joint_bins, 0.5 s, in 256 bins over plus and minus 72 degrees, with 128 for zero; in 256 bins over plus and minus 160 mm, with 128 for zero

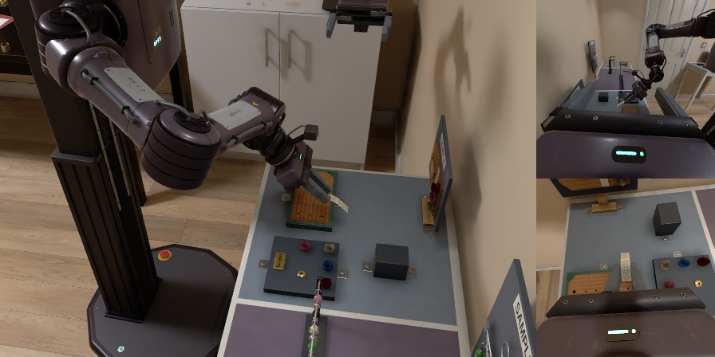R joints 81 38 -112 116 -47 -57 -31, 493 -97 88, 67 3 -74, 5 -100 0, 18. L joints 54 64 -55 89 -46 64 -139, 514 174 325, -3 -100 -7, -100 3 -5, 110. Torso joints 813. Camera 572 -943 893, -17 72 -67, 98 22 -2

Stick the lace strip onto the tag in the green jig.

115 115 137 128 104 115 151 32 128 128 128 128 128 128 128 255 128
